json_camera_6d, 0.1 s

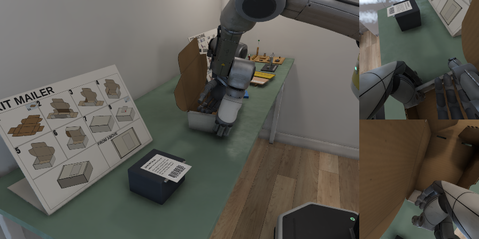R 80 -56 979, -65 63 -42, 16 66 74, 26, tips 15 29 134, 25 72 136, 7 72 136, -11 72 131. L 148 27 988, -3 50 87, 31 -82 48, 7, tips 17 -39 133, 25 -61 134, 7 -63 134, -11 -65 131. Base. Camera 1282, 0 -89 -45
{"right": {"position": [0.080, -0.056, 0.979], "rotation": [-0.746, -0.407, 0.527, 0.161, 0.657, 0.737], "gripper": 0.026, "thumb": [0.015, 0.029, 0.134], "index": [0.025, 0.072, 0.136], "middle": [0.007, 0.072, 0.136], "ring": [-0.011, 0.072, 0.131]}, "left": {"position": [0.148, 0.027, 0.988], "rotation": [-0.949, -0.287, 0.132, 0.314, -0.817, 0.483], "gripper": 0.007, "thumb": [0.017, -0.039, 0.133], "index": [0.025, -0.061, 0.134], "middle": [0.007, -0.063, 0.134], "ring": [-0.011, -0.065, 0.131]}, "base": [0.000, 0.000, 0.000]}

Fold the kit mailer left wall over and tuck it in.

{"right": {"position": [0.078, -0.054, 0.974], "rotation": [-0.747, -0.408, 0.525, 0.160, 0.656, 0.738], "gripper": 0.026, "thumb": [0.015, 0.029, 0.134], "index": [0.025, 0.072, 0.135], "middle": [0.007, 0.072, 0.136], "ring": [-0.011, 0.076, 0.132]}, "left": {"position": [0.148, 0.027, 0.989], "rotation": [-0.949, -0.285, 0.132, 0.313, -0.820, 0.479], "gripper": 0.000, "thumb": [0.016, -0.047, 0.131], "index": [0.024, -0.058, 0.133], "middle": [0.007, -0.060, 0.133], "ring": [-0.011, -0.063, 0.131]}, "base": [0.000, 0.000, 0.000]}
